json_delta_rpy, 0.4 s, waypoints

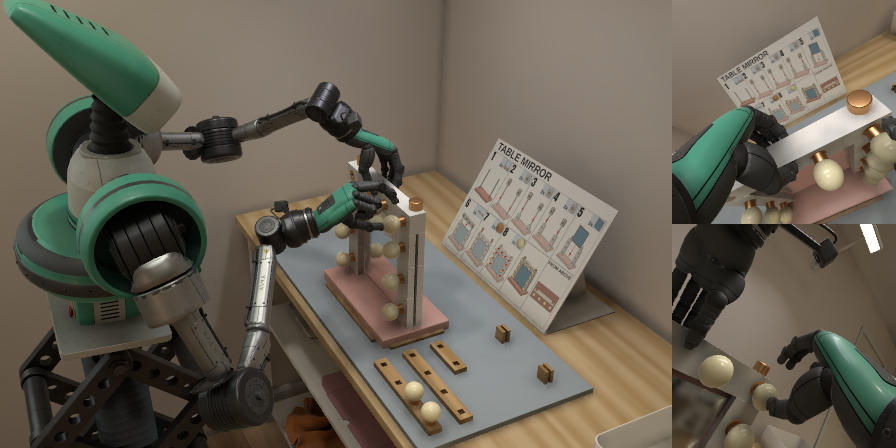R 505 -116 315, 89 -23 -40, 39 -9 92, 47, tips 14 15 124, 24 77 125, 6 78 126, -10 41 66, -22 40 59. L 560 -1 301, 0 -19 -98, -100 -1 0, 30, tips 16 -29 123, 21 -74 126, 4 -75 127, -12 -75 122, -27 -75 109. Base. Camera -106 -1275 1026, 35 80 -49, 91 -41 -2

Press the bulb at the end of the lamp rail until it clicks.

{"right": {"position": {"x": 17.4, "y": 1.2, "z": 5.5}, "rotation": {"roll": 0.0, "pitch": -0.1, "yaw": 0.0}, "grip": 0.42, "thumb": {"thumb_x": 1.1, "thumb_y": 1.9, "thumb_z": -0.2}, "index": {"index_x": -0.1, "index_y": -0.3, "index_z": 0.0}, "middle": {"middle_x": 0.0, "middle_y": -0.2, "middle_z": 0.0}, "ring": {"ring_x": 0.0, "ring_y": -0.7, "ring_z": 0.1}, "little": {"little_x": 1.0, "little_y": -1.0, "little_z": 1.0}}, "left": {"position": {"x": -11.5, "y": 0.3, "z": -0.3}, "rotation": {"roll": 0.1, "pitch": 0.2, "yaw": 0.2}, "grip": 0.15, "thumb": {"thumb_x": 5.2, "thumb_y": -37.5, "thumb_z": -18.6}, "index": {"index_x": -1.1, "index_y": 24.8, "index_z": -6.9}, "middle": {"middle_x": -0.1, "middle_y": 12.8, "middle_z": -3.6}, "ring": {"ring_x": -0.1, "ring_y": 4.5, "ring_z": -0.1}, "little": {"little_x": 0.0, "little_y": 1.9, "little_z": 0.0}}, "base": {"forward": -0.1, "left": 0.0, "turn_left": 0.0}}
